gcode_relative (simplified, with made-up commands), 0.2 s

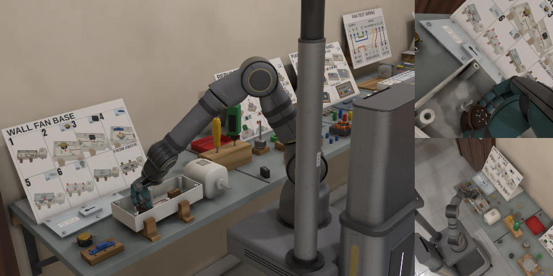R 407 286 54, 0 0 -100, 100 -2 0, 36, tips 13 13 105, 18 61 106, 4 62 106. Base. Camera -585 907 703, 70 -62 -36, -68 -73 -5

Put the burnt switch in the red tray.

G91 G1 X0.0 Y0.0 Z0.0 A0.0 B0.0 C0.0 S18.7
M100 (thumb) 1.0 6.2 -2.0
M100 (index) -1.0 -3.5 -0.9
M100 (middle) 0.0 -2.6 -1.1
